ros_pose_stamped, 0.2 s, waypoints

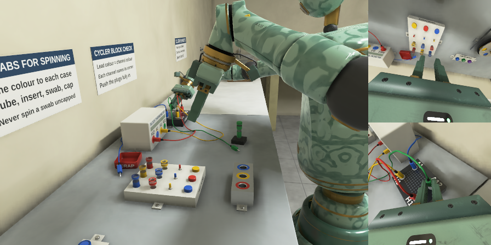R 719 -236 65, 34 73 -59, 91 -41 0, 12. L 418 374 221, 40 5 -92, -10 99 1, 25. Base. Camera 246 925 397, 32 -89 -32, -94 -32 -5
right_pose: {position: {x: 0.7187, y: -0.2362, z: 0.0648}, orientation: {x: -0.750, y: -0.483, z: -0.381, w: 0.243}}
right_gripper: {position: 0.0119}
left_pose: {position: {x: 0.4182, y: 0.3737, z: 0.2215}, orientation: {x: -0.048, y: 0.977, z: 0.015, w: 0.205}}
left_gripper: {position: 0.0249}
base: {forward: 0.0000, left: 0.0000, turn_left: 0.000}

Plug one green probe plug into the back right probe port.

right_pose: {position: {x: 0.7192, y: -0.2361, z: 0.0592}, orientation: {x: -0.750, y: -0.483, z: -0.380, w: 0.244}}
right_gripper: {position: 0.0000}
left_pose: {position: {x: 0.4182, y: 0.3739, z: 0.2213}, orientation: {x: -0.048, y: 0.977, z: 0.015, w: 0.205}}
base: {forward: -0.0001, left: 0.0000, turn_left: 0.000}
